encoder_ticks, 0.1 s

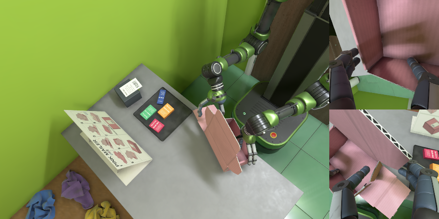R joints 4 4 107 50 -87 54, 615 -143 140, 72 19 -67, 34 -94 11, 64, tips 0 -41 146, 12 40 146, -12 40 147. L joints -18 18 87 9 -97 75, 611 101 54, 41 37 -83, -40 -74 -54, 108, tips 0 63 146, 12 -63 146, -12 -63 147. Torso joints 654. Base. Camera 1033 159 1304, -23 -38 -90, -71 70 -12
2097,2097,3269,2618,1055,2664,64,0,-41,146,12,40,146,-12,40,147,1844,2248,3033,2155,941,2899,108,0,63,146,12,-63,146,-12,-63,147,654,0,0,2048

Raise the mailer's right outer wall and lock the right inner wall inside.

2138,2082,3287,2634,1023,2643,64,0,-42,146,12,40,147,-12,39,147,1838,2248,3010,2144,953,2895,126,0,90,135,12,-63,146,-12,-63,147,653,0,0,2048
